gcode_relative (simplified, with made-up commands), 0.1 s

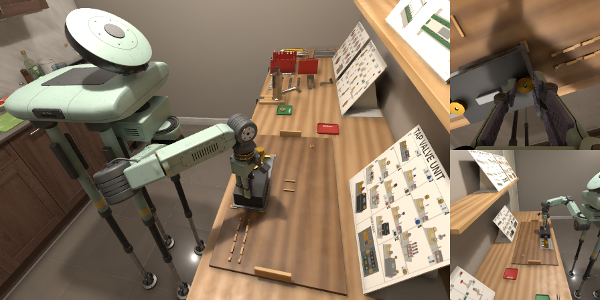R 563 -114 99, -1 0 -100, -36 -93 0, 26. Base. Camera 723 -694 727, -28 75 -60, 96 26 -12

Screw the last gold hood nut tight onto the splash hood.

G91 G1 X0.2 Y0.4 Z-0.1 A0.0 B0.0 C-10.5 S12.2
